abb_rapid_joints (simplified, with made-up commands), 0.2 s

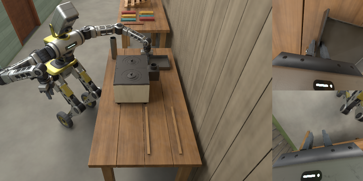R joints 125 86 -105 115 -79 108 -4, 331 -400 198, -1 0 -100, -55 84 0, 31. L joints 89 57 -105 55 -81 77 -59, 505 501 19, 0 0 -100, 82 57 0, 18. Torso joints 227. Base. Camera 1294 -827 1065, -42 61 -68, 83 56 -1
T_ROB_R: MoveAbsJ [125.0,86.4,-104.9,114.6,-79.3,107.6,-3.8], v10, fine, tool0;
T_ROB_R: g_MoveTo 31.0;
T_ROB_L: MoveAbsJ [88.7,57.4,-104.9,54.6,-81.3,76.7,-59.2], v10, fine, tool0;
T_ROB_L: g_MoveTo 18.0;
Set_torso [226.6];
Set_base [0.0,0.0,0.0];

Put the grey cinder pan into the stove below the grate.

T_ROB_L: g_MoveTo 0.0;
